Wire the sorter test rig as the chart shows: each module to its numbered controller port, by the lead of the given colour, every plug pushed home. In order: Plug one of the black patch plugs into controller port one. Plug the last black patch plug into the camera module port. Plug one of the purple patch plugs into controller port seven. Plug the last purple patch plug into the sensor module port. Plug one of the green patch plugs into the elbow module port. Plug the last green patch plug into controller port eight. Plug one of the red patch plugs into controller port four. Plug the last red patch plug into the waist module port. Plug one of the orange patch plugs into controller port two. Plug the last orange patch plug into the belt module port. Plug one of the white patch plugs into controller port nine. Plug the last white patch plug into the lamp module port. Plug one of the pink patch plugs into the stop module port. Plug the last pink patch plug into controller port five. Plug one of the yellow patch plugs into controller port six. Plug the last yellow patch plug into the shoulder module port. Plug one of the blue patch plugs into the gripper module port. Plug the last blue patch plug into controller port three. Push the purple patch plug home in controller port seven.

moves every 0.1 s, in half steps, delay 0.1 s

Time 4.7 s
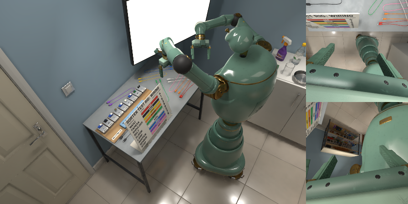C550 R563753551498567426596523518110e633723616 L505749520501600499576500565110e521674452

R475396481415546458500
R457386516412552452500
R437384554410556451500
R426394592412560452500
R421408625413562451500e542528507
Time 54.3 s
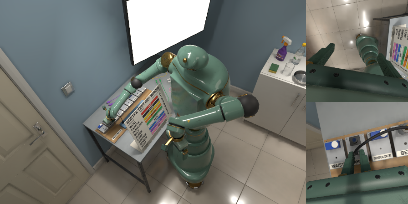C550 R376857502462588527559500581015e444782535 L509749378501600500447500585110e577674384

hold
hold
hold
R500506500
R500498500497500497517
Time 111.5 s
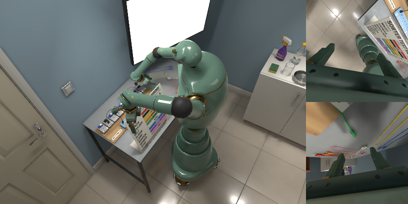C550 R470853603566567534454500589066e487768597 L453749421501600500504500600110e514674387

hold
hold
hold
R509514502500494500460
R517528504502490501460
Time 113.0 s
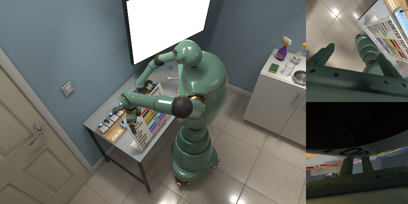C550 R475869604562567541445500584011e489779590 L454749420501600500503500600110e514674387

hold
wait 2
R500476500
R500444497499502504500e501448551
R497412495491506516500
R498390490482510527500
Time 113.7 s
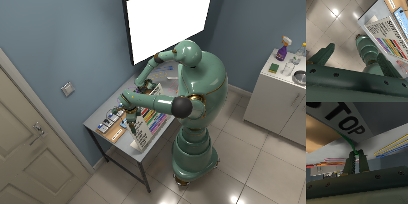C550 R474866604561567542445499583010e490774595 L453749421501600500503500600110e514674387

R493380486476514537500
R487386475472518544500
R468404448471518552500
R448428420471518557500
R433458400473520561500
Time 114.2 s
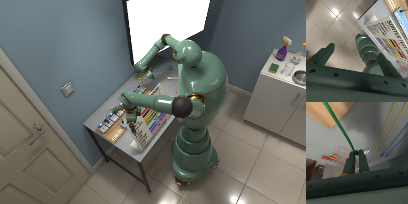C550 R471838600539590521454498589010e507750619 L454749421501600500504500600110e514674387

R427480392473520561500
R424490386476518564500
R422492385479518564500
R424492383482516561500
R427496386484514558500
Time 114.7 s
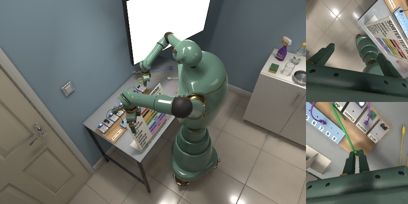C550 R453830573486599498471498596010e510751620 L454749421501600500503500600110e514674387

R440526398488514550500
R457556415490510539500e464570453
R482576445494506522500
R501578472498502509500
R509570487
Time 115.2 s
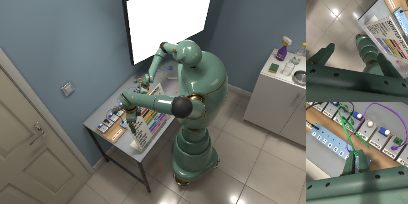C550 R438840546446584491483500599011e501767610 L453749421501600500504500600110e514674387

R508552494
R507530498
hold
hold
hold
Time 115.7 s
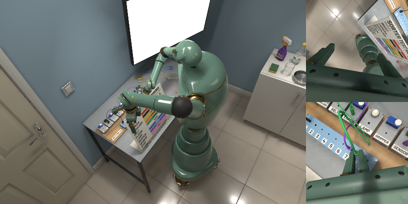C550 R439851544445583491483500599010e502774606 L454749421501600500504500600110e514674387

R499504502499500502500
R497510503
R499514502
R500514500
R500514500
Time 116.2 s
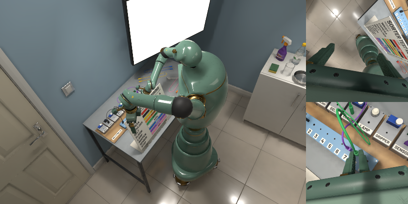C550 R439854544445583490483500599010e502774606 L454749421501600500503500600110e514674387

R500512500
R500512500
R500512500
R500510500
hold
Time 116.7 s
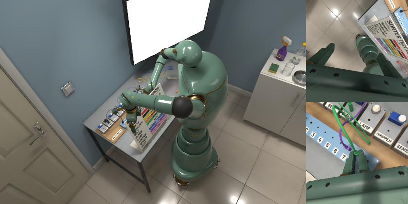C550 R439856544444583490483500599010e502776605 L454749421501600500504500600110e514674387

R500502500
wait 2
R500508500
R500514500
R500520500
R500524500
hold
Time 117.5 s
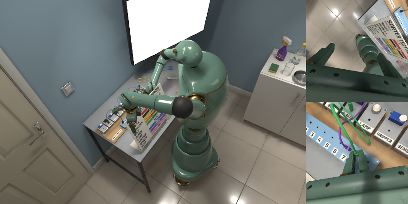C550 R439857544443582490483500599010e502777605 L454749420501600500504500600110e514674387

hold
hold
R503512500499500504500
R501502498497500513500
R501500498497500513500
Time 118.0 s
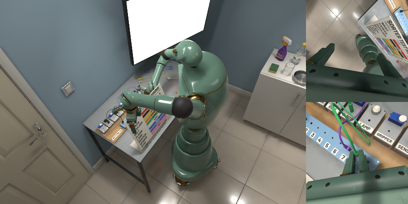C550 R439857544439579490483500599011e504778605 L454749420501600500504500600110e514674387

R501502498498500509500e504502501
R500504497
R498510499
R498516499
R498520499
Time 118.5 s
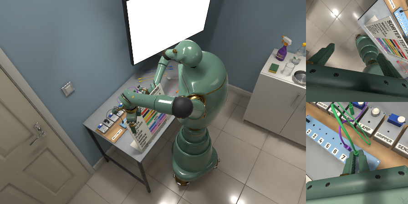C550 R439858544435575489483500599011e506779605 L454749421501600500503500600110e514674387

hold
hold
R498506499
R498500499500500497514
hold
R498498499
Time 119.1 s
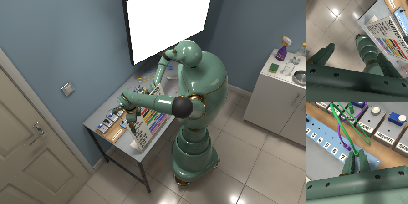C550 R439859544435575489483500599025e506780605 L454749421501600500503500600110e514674387

hold
hold
R504494501
R507490501
R513486501
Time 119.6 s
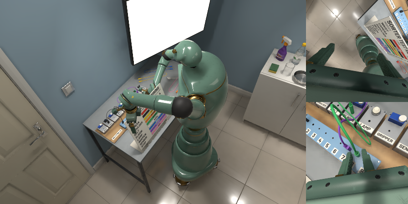C550 R439858544435575489483500599025e506779605 L454749421501600500503500600110e514674387

R517480502
R523466507
R523452507498500499540
R506430511497502497540
R485416511492508493524
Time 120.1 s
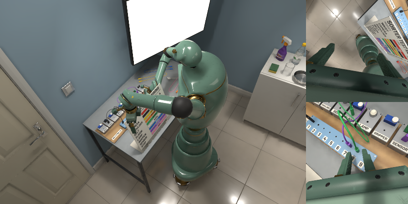C550 R444850545436576488483501599042e509776610 L454749421501600500504500600110e514674387

R479430509479520482500e486454517
R482454503467532468500e481460510
R486464501462540464500e481466507
R492464501461540463500
R510470498461540463500
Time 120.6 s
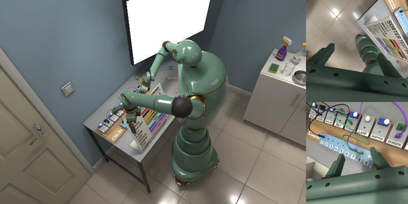C550 R440835547446583485503520598066e506765614 L454749421501600500503500600110e514674387

R528478495462540462500
R542494491462540462500
R545506491464538466500
R529508494477522477500
R513504498
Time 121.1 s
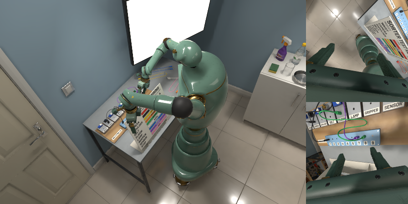C550 R447831546470590468552543574066e509760617 L454749421501600500504500600110e514674387

hold
R500500500500500500500
hold
B496497495
B490491486
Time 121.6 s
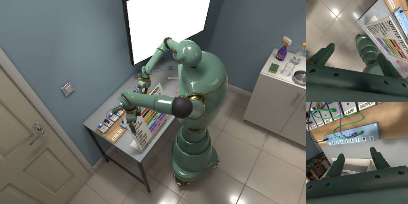C550 R449831546473590466556544570066e509760617 L453749421501600500504500600110e514674387

B483484476
B477479467
B472475461
B469472456
B467471454
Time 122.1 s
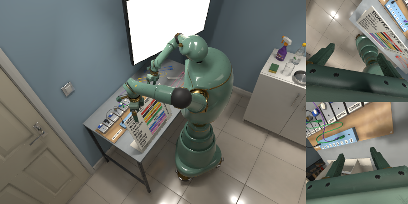C550 R468831566469590469563544564066e532760629 L458749442501600500515500599110e515674399

B467472455
B469473457
B473476462
B479481470
B485486479
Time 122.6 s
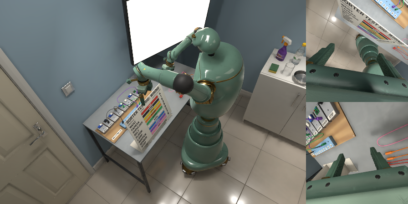C550 R498831591464590474572544553066e572760643 L470749469501600499530500595110e518674419

B492493490
hold
hold
hold
hold
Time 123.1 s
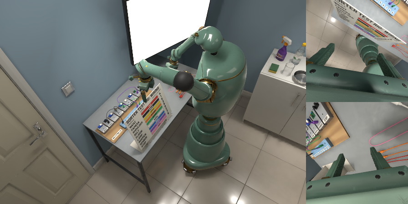C550 R503831594464590475574544551066e582760646 L471749473501600500532500595110e520674424

hold
hold
hold
R519506487479516490500
R538514477462534480500
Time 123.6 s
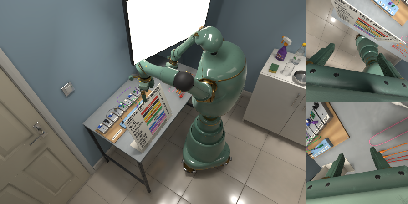C550 R503831594464590474574544550066e582760646 L471749473501600500532500595110e520674424

R548518475454542476500
R548518473453540478500
R548518473452540476500
R549518471453542478500
R553520469453542478500
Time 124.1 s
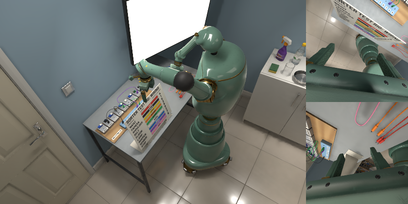C550 R516836587469580449593536499066e590761646 L472749473501600500532500595110e520674423

R556522466455542479500
R557528465453544481500
R557538462455542482500
R543552466464536487500
R525560468474528490500
